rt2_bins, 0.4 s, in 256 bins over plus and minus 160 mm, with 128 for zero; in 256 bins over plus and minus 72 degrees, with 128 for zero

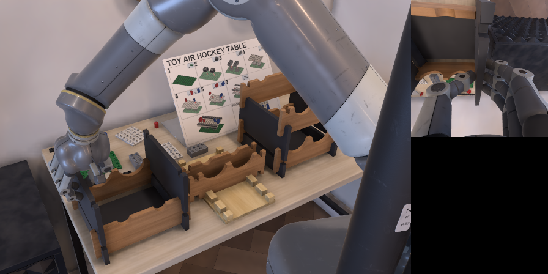R 486 513 174, 30 19 -93, -35 93 8, 13, tips 0 -20 176, 30 16 179, 0 16 178, -30 17 178. Camera -296 370 797, 82 -16 -56, -19 -98 0

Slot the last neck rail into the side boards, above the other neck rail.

0 128 128 133 128 128 128 226 128 127 128 128 130 128 128 128 128 128 128 128
